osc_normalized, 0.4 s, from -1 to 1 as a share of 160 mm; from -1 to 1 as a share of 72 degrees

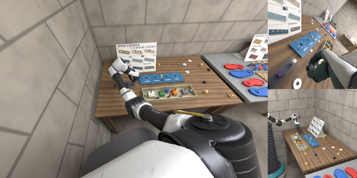R 554 -266 137, 0 -1 -100, -13 -99 1, 20, tips 15 27 124, 24 62 125, 6 63 125, -10 43 56, -22 42 51. Base. Head -25 52. Camera 66 -35 704, 55 -26 -79, -42 -91 0

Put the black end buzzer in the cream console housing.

[-0.015, -0.001, 0.009, 0.000, -0.001, 0.000, 0.88, 0.000, 0.000, 0.000, 0.000, 0.000, 0.000, 0.000, 0.000, 0.000, 0.000, 0.000, 0.000, 0.000, 0.000, 0.000, -0.236, 0.058, -0.122, 0.000, 0.000]
